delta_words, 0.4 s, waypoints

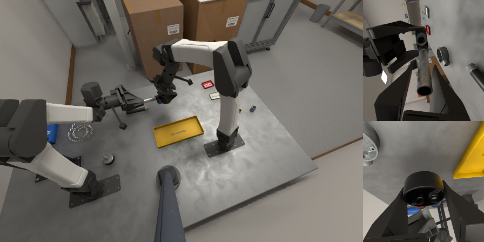R -80 533 460, -44 86 -27, 50 -1 -86, 64. L -192 512 406, 85 19 50, -32 92 20, 35. Camera 630, 0 86 51, 100 0 0

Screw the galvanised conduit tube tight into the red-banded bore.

R right 0 close 10 L up 3 away 1 tipnear 40 ccw 9 tipright 24
